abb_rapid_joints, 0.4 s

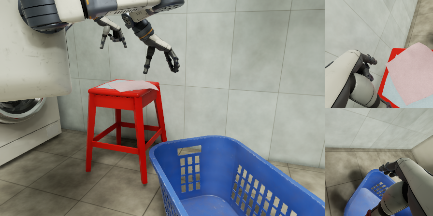R joints 99 6 -99 101 -119 85 -81, 436 80 568, 0 0 -100, 100 0 0, 96, tips 15 -12 123, 21 106 124, 4 106 125, -13 107 122, -28 104 102. L joints -14 66 52 113 76 -95 4, 352 426 641, 0 0 -100, -100 0 0, 71, tips 15 12 123, 15 -105 124, 6 -43 79, -10 -40 69, -22 -39 66. Torso joints 161. Camera 46 -766 715, 41 86 -31, 90 -43 -1
T_ROB_R: MoveAbsJ [99.4,5.9,-98.8,100.8,-119.3,84.7,-81.4], vmax, fine, tool0;
T_ROB_R: g_MoveTo 96.0;
T_ROB_R: Set_thumb [14.9,-12.0,123.1];
T_ROB_R: Set_index [21.1,105.6,124.3];
T_ROB_R: Set_middle [3.9,106.3,125.3];
T_ROB_R: Set_ring [-12.6,106.7,121.6];
T_ROB_R: Set_little [-28.2,104.3,102.2];
T_ROB_L: MoveAbsJ [-13.8,66.1,52.2,113.0,75.9,-94.7,3.6], vmax, fine, tool0;
T_ROB_L: g_MoveTo 71.5;
T_ROB_L: Set_thumb [15.1,12.2,123.0];
T_ROB_L: Set_index [15.5,-105.2,123.9];
T_ROB_L: Set_middle [6.0,-43.4,79.0];
T_ROB_L: Set_ring [-10.3,-40.2,68.7];
T_ROB_L: Set_little [-21.9,-38.5,66.2];
Set_torso [161.3];

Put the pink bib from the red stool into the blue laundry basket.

T_ROB_R: MoveAbsJ [101.6,13.1,-97.8,106.3,-117.7,84.4,-84.1], vmax, fine, tool0;
T_ROB_L: g_MoveTo 52.3;
T_ROB_L: Set_thumb [15.1,0.3,124.0];
T_ROB_L: Set_index [15.4,-88.3,124.8];
T_ROB_L: Set_middle [6.0,-43.4,74.0];
T_ROB_L: Set_ring [-10.3,-40.2,65.7];
T_ROB_L: Set_little [-20.9,-39.5,59.2];
